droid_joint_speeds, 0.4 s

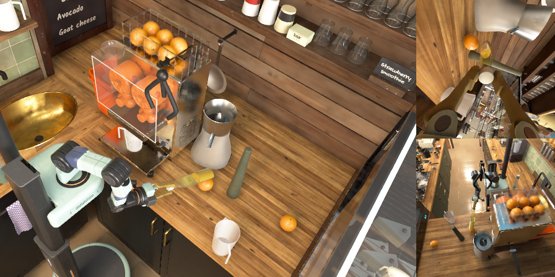R joints 81 62 131 -59 -80 76, 293 -259 1070, 91 -31 -29, 28 -6 96, 25. Torso joints 901. Camera -301 -710 2264, 57 32 -76, 61 -78 13

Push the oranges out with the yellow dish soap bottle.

[0.00, -0.02, 0.01, 0.00, 0.01, 0.01, 1.00, 0.000]
